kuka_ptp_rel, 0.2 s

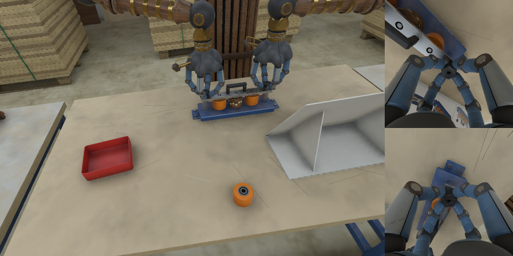R joints 45 89 -102 121 83 -80 -89, 566 -144 111, 0 0 -100, -97 25 0, 28, tips 0 -24 176, 24 1 176, -1 23 176, -23 -1 176. L joints 43 78 -95 124 77 -93 89, 533 104 112, 0 0 -100, -99 -12 0, 27, tips 0 24 177, 24 -1 177, -1 -23 176, -23 0 177. Torso joints 388. Base. Camera 1288 -147 612, -72 -6 -69, -1 100 -8

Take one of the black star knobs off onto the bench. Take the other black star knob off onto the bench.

R: PTP_REL {A1 -0.12, A2 0.80, A3 -0.20, A4 -0.06, A5 0.80, A6 0.54, A7 -20.27}
R: GRIP(13.2)
L: PTP_REL {A1 0.15, A2 -1.65, A3 1.22, A4 0.01, A5 -0.55, A6 -1.86, A7 20.37}
L: GRIP(12.9)
SET_torso({t1 -1.3})
